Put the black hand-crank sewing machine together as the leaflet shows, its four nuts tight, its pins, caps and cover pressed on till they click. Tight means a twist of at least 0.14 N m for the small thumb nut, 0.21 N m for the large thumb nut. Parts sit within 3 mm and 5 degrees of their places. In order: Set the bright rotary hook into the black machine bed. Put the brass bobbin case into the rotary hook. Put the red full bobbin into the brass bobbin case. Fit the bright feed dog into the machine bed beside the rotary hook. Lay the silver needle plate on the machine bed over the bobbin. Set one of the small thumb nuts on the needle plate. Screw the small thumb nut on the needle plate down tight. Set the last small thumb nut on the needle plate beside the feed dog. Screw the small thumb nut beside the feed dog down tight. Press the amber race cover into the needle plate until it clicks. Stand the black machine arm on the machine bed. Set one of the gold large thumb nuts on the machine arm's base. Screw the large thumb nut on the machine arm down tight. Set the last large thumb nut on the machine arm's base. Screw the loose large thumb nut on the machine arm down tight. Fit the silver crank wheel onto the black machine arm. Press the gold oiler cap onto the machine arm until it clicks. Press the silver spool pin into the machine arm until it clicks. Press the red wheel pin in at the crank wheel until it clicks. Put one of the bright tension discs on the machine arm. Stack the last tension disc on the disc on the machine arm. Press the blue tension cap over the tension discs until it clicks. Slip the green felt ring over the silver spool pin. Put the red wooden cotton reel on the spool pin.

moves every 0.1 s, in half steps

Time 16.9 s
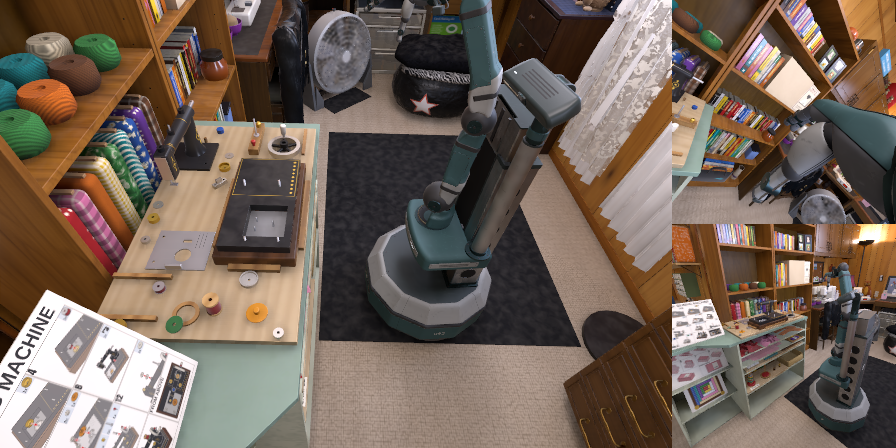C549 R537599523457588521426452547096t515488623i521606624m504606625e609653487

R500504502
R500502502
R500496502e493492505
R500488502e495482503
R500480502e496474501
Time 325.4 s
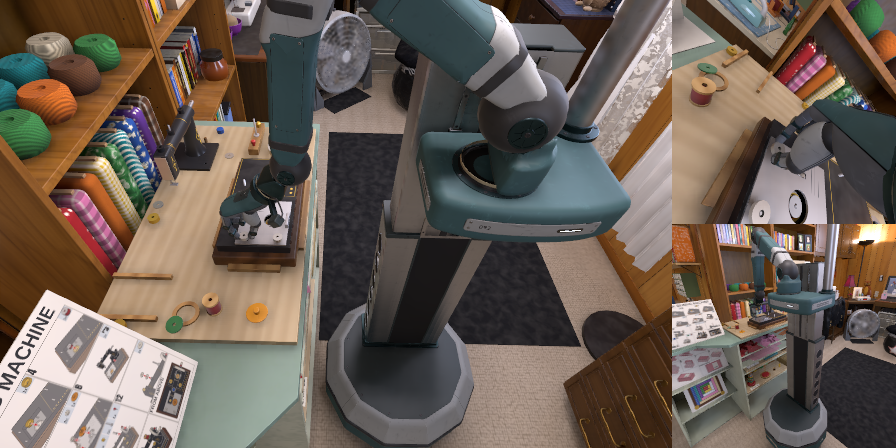C549 R452660384498600500402498519006t513533624i518562626m506545569e499522383

hold
Rt502498500i498500500
Rt501495499i499503499
Ri499503499
Rt496496500i503502499
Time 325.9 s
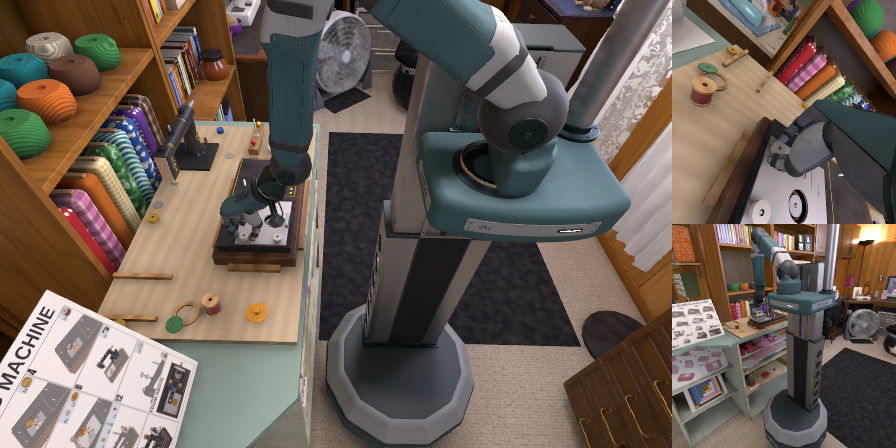C549 R452660384498600500402498519011t516529623i515566625m506545569e499522383

Rt490500500i509499500
Rt486504500i513495500
Rt487507500i512493500
Rt495509500i505492499
Rt504512499i497489497
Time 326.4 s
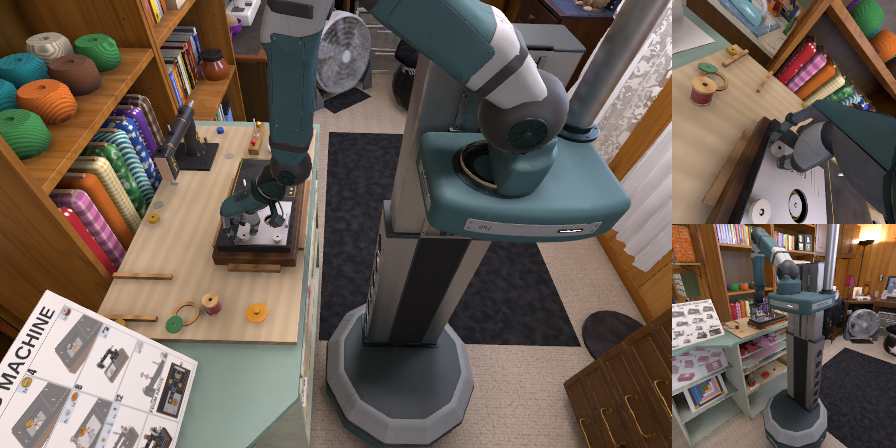C549 R452660384498600500402498519004t501533624i529560625m506545569e499522383

Rt511515498i493485496
Rt513509499i493488497
hold
Rt512509498
Rt512511497i496488495
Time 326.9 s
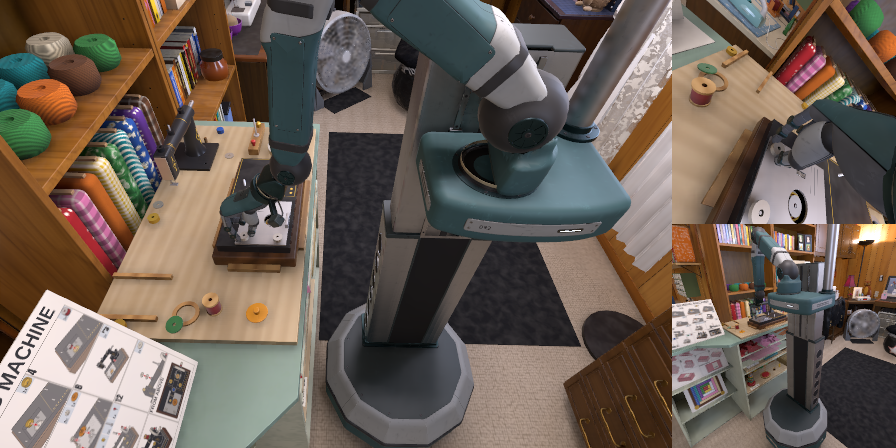C549 R452660384498600500402498519002t506535625i525559626m506545569e499522383

Rt512512496i495487494
Rt512513495
Rt512513495i495486494
Rt511515494i496485494
Rt510515494
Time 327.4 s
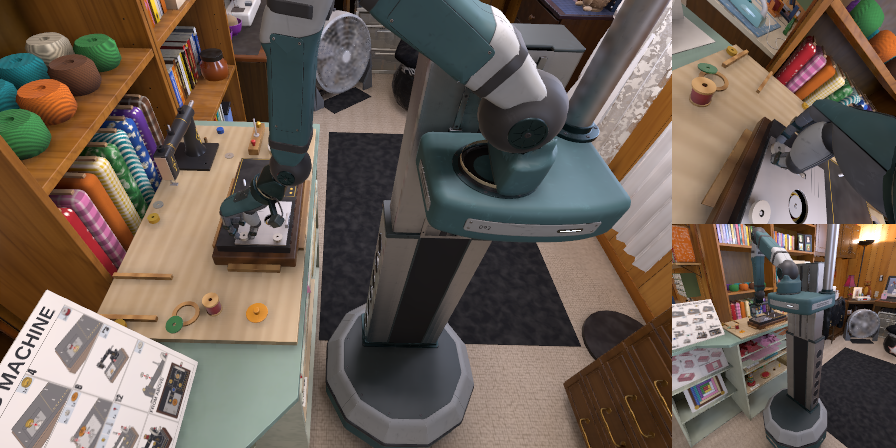C549 R452660384498600500402498519006t513533624i517563626m506545569e499522383

Rt504499500i497500500
Rt502497500i499502500
Rt501495500i499504500
Rt498496500i501502499
Rt493498500i507500499
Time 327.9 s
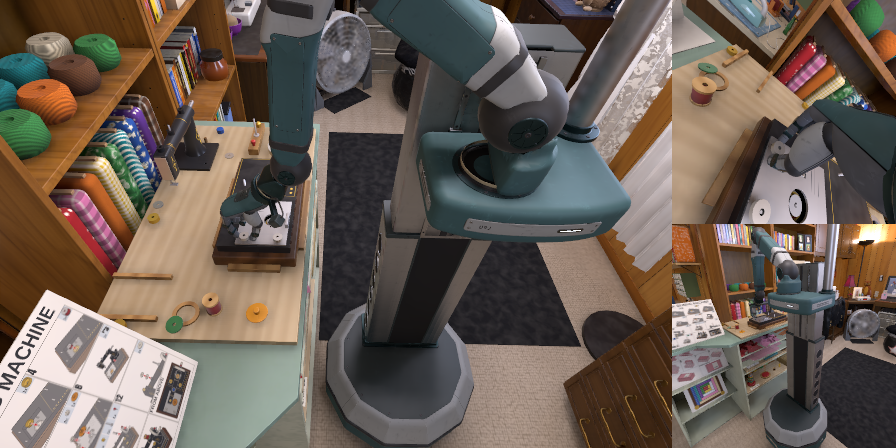C549 R452660384498600500402498519012t515528624i515566626m506545569e499522383

Rt487503500i512497500
Rt486506500i513494500
Rt491508500i508493500
Rt501510499i501490498
Rt509514498i494486496
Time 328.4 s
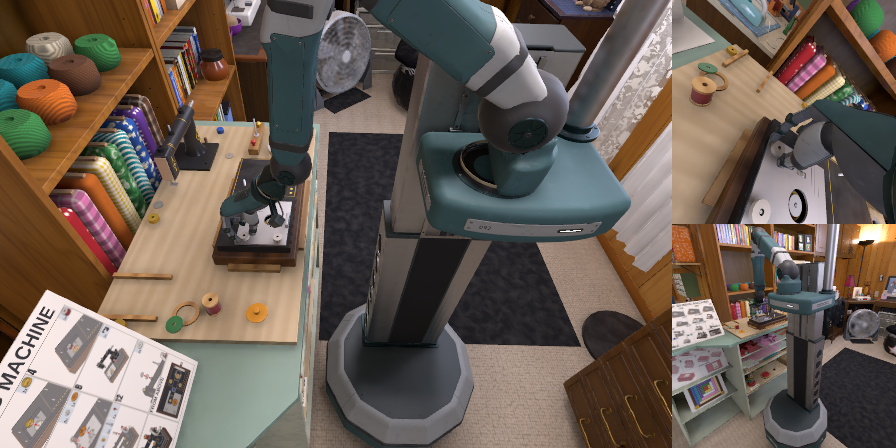C549 R452660384498600500402498519000t502537624i529558625m506545569e499522383

Rt512515497i493485495
Rt512509498i494489496
Rt512509498
Rt512509497i494488495
Rt512511497
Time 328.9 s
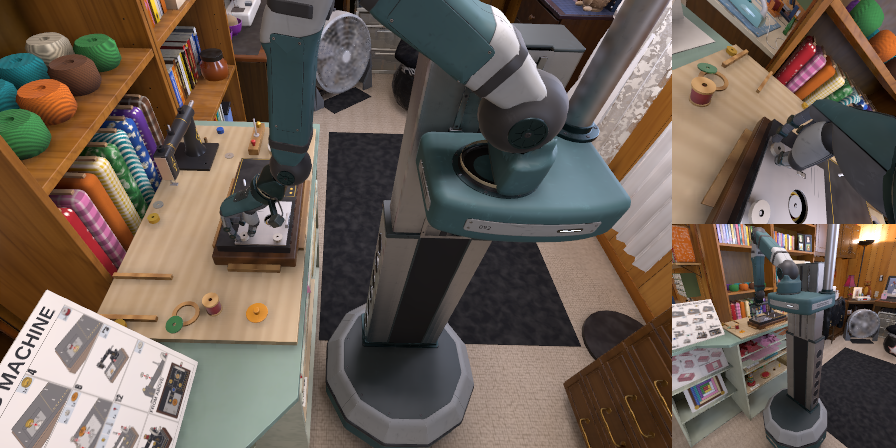C549 R452660385498600500402498519001t506536624i525559626m506545569e499522383

Rt512512495i494487494
Rt512513495
Rt512514494i496485494
hold
Rt509516495i500484495
